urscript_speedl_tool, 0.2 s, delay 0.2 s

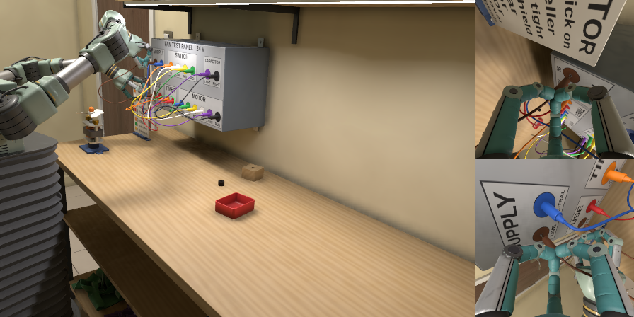R -378 171 1755, 38 64 67, -73 65 -21, 1, tips 0 -6 131, 9 4 134, -8 4 134. L -387 314 1762, 80 59 7, 33 -55 77, 1, tips 0 7 130, 8 -4 133, -9 -4 133. Base. Camera 533, 2 31 95, 100 -5 0

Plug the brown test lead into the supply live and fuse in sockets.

speedl(in_tool([-0.001, -0.014, 0.020, 0.00, 0.00, 0.00]), a=5) # right
rq_move(255) # right
set_thumb([0.000, 0.000, 0.000]) # right
set_index([0.000, 0.000, 0.000]) # right
set_middle([0.000, 0.000, 0.000]) # right
speedl(in_tool([0.000, 0.015, 0.019, 0.00, 0.00, 0.00]), a=5) # left
rq_move(255) # left
set_thumb([0.000, 0.000, 0.000]) # left
set_index([0.000, 0.000, 0.000]) # left
set_middle([0.000, 0.000, 0.000]) # left
set_base([0.000, 0.000, 0.00])
